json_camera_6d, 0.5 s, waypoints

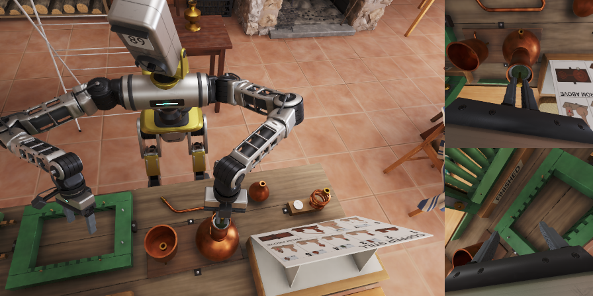R -432 232 780, -7 88 47, -89 -26 36, 83. L -1 208 744, -8 73 68, 100 7 5, 11. Base. Camera 988, 8 -57 -81
{"right": {"position": [-0.432, 0.232, 0.780], "rotation": [-0.443, 0.392, -0.806, -0.894, -0.263, 0.363], "gripper": 0.083}, "left": {"position": [-0.001, 0.208, 0.744], "rotation": [0.010, -0.685, 0.728, 0.996, 0.068, 0.050], "gripper": 0.011}, "base": [0.000, 0.000, 0.000]}

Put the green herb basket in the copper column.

{"right": {"position": [-0.432, 0.232, 0.780], "rotation": [-0.441, 0.392, -0.807, -0.895, -0.263, 0.361], "gripper": 0.083}, "left": {"position": [-0.001, 0.211, 0.750], "rotation": [0.011, -0.685, 0.728, 0.996, 0.069, 0.050], "gripper": 0.051}, "base": [0.000, 0.000, 0.000]}
